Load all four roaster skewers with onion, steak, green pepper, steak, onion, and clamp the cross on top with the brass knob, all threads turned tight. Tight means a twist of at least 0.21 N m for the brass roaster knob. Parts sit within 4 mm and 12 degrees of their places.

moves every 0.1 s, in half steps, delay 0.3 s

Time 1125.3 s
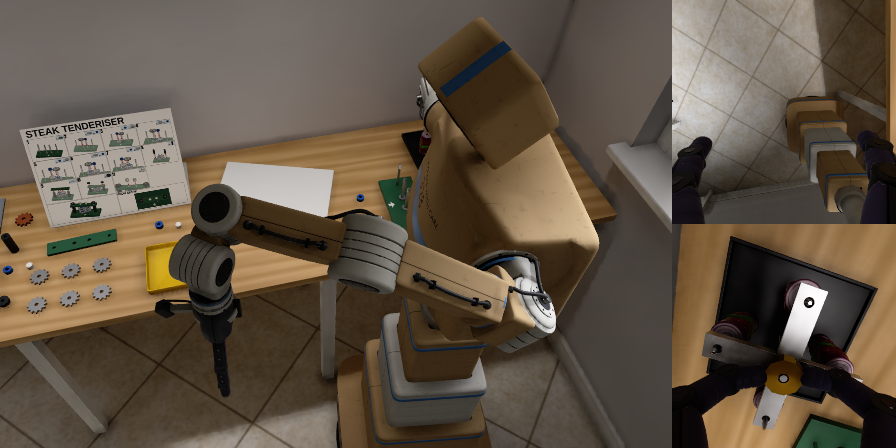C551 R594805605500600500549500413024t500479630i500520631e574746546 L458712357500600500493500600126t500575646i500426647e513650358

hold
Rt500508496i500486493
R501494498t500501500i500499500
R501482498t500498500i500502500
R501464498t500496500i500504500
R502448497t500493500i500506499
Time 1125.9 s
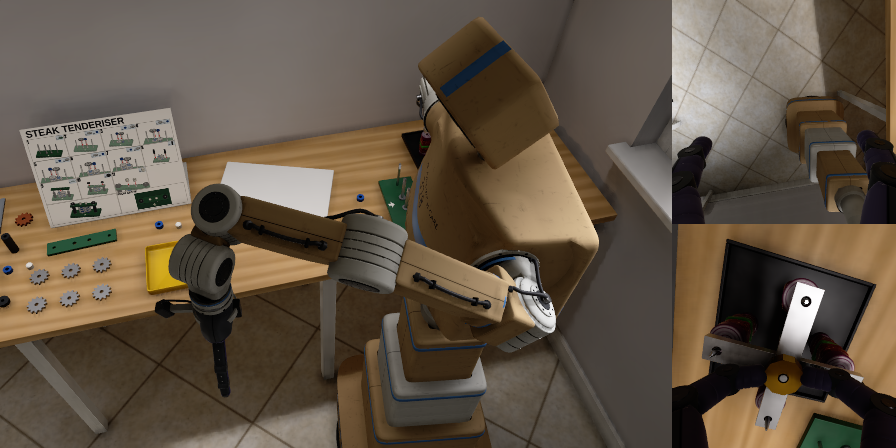C551 R594805605500600500546500411025t500479630i500520631e574746547 L458712357500600500493500600126t500575646i500426647e513650358

R504442498t500496500
R503446500
R501458498e516500494
R501476498e502508490
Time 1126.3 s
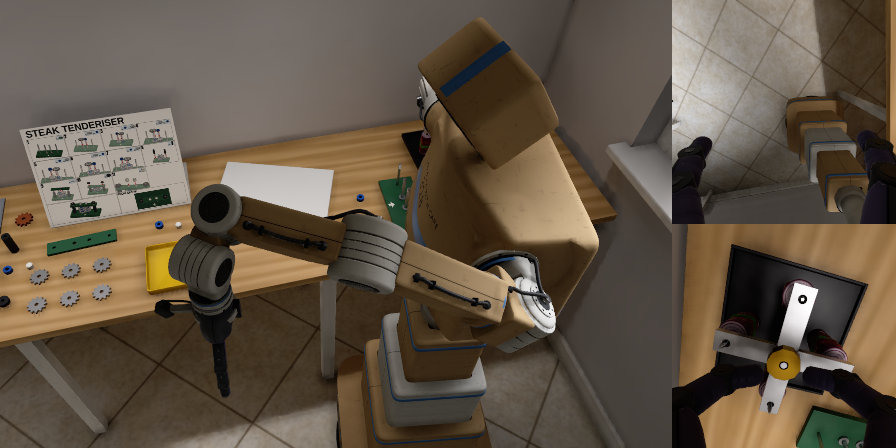C551 R594798605500600501545500411033t500474630i500524631e578745546 L457713357500600500492500600126t500575646i500426647e513650358

R502490497
hold
hold
R500494493502496497500t500495500i500505500e499510487
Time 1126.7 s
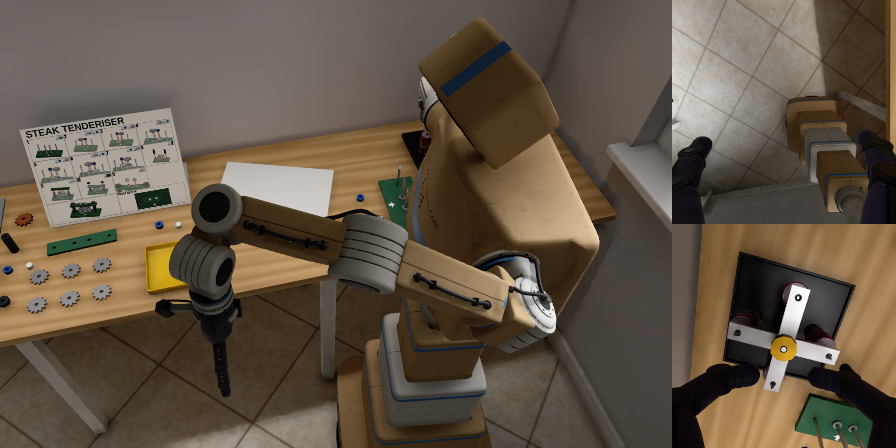C551 R594790605500600500545500411038t500472630i500527631e583745545 L458713357500600500492500600126t500575646i500426647e513650358

R498488486505490493500t500494501i500506501e501522471
R498484479508484489500e504530459
R496482475510478485500i500502501e508530454
R495480472511474484500e513524453
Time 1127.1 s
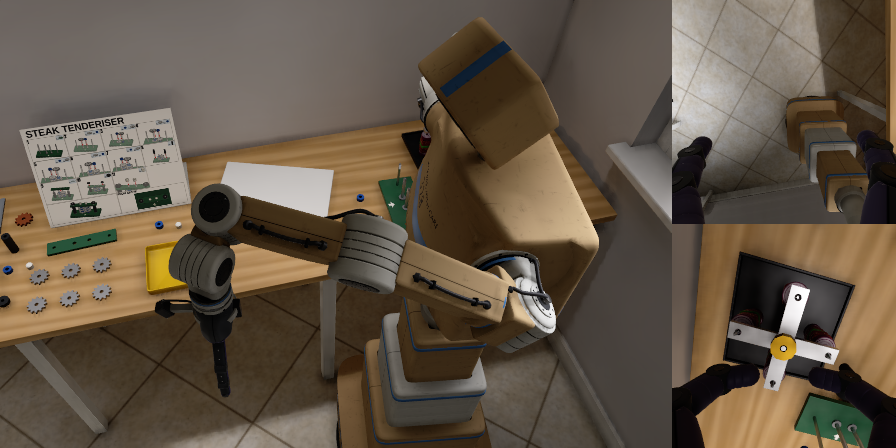C551 R594789604502600501547500412043t500470630i500530631e583747542 L458712357500600500493500600126t500575646i500426647e513650358

R493480471513472482500
R495480469514472483500
R495480469515474486500
R493480471514474488500
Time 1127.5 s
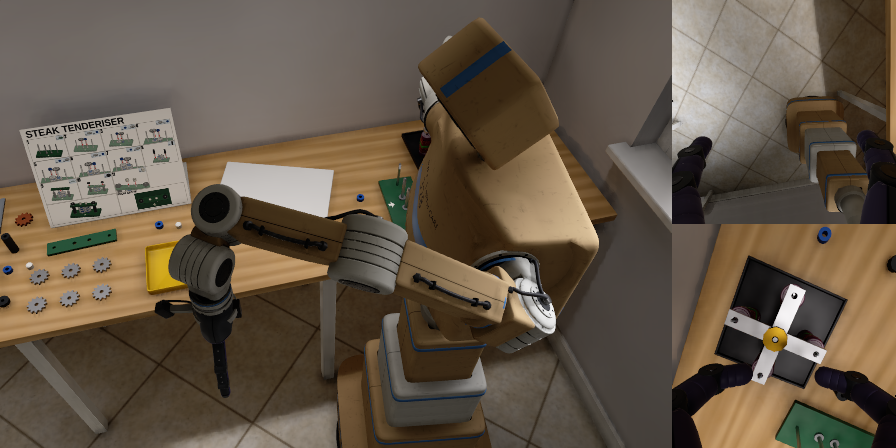C551 R593786600511599509560501420049t500467631i500533632e585752534 L458712357500600500493500600126t500575646i500426647e513650358

R496480475514474488500
R498484479511480491500
R497488483509486494500
hold
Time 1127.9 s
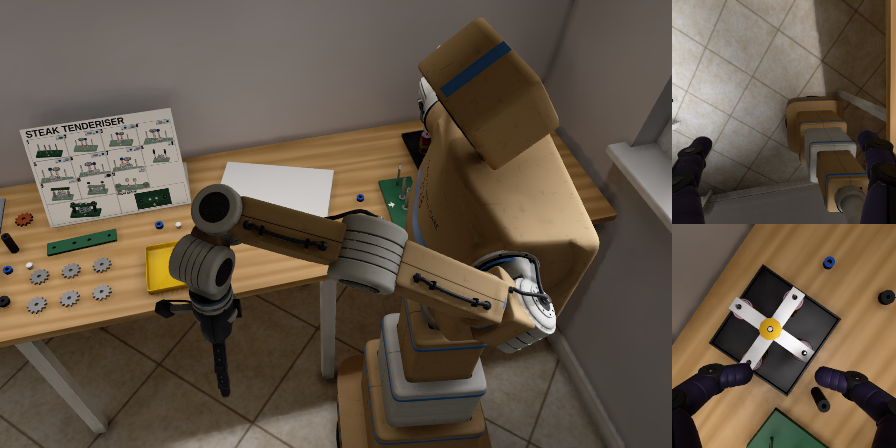C551 R591781594521595525576500435050t500466631i500533632e592755520 L458713357500600500492500600126t500575646i500426647e513650358

R502496497503498500500
hold
hold
hold
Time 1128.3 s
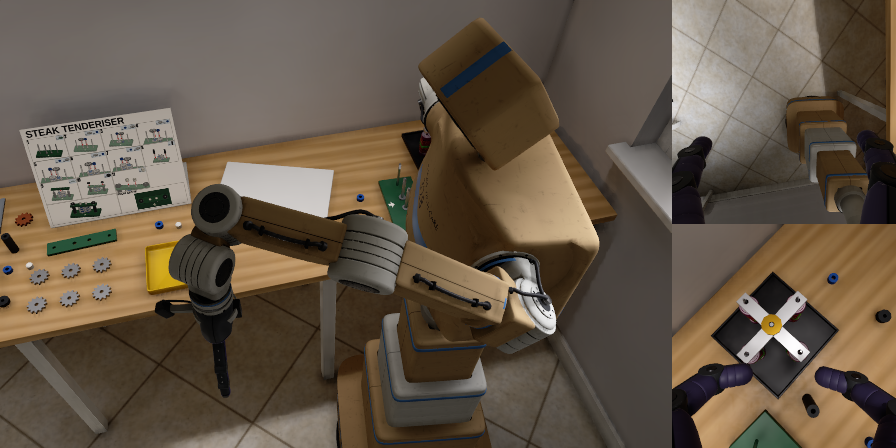C551 R590780591522592532582501442050t500466631i500533632e593755516 L458713357500600500492500600126t500575646i500426647e513650358

hold
hold
hold
hold
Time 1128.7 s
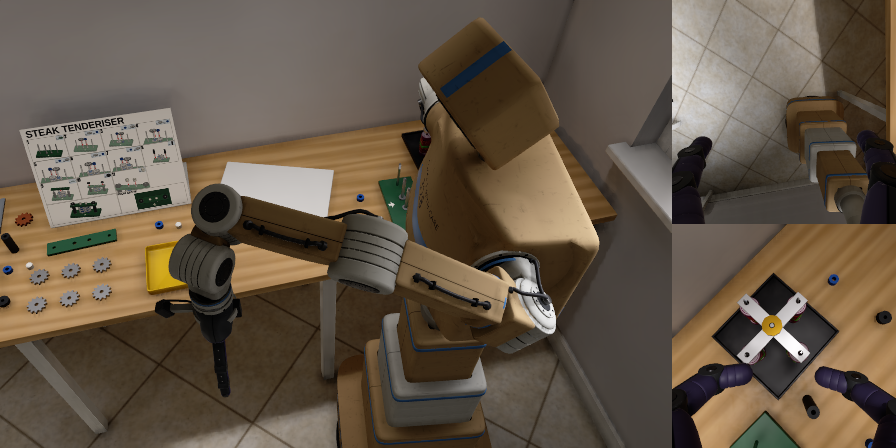C551 R590780591522592533582501443050t500466631i500533632e593755516 L458712357500600500493500600126t500575646i500426647e513650358

hold
hold
hold
hold
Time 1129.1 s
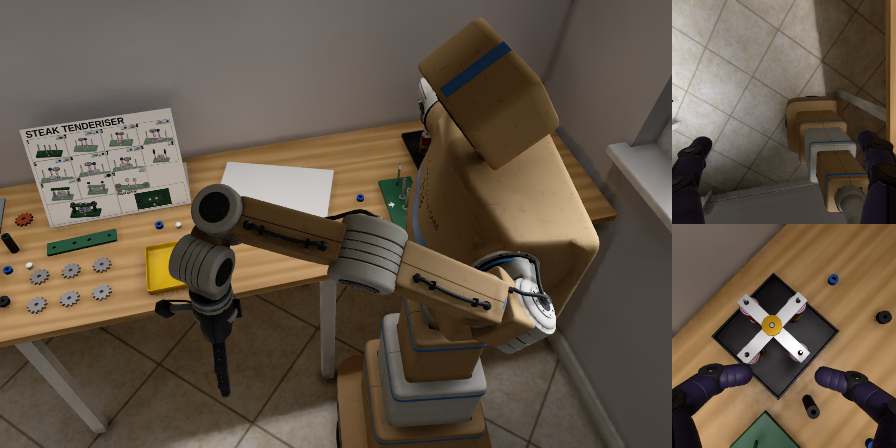C551 R590780591522592533582501442050t500466631i500533632e593755516 L458713357500600500492500600126t500575646i500426647e513650358

done
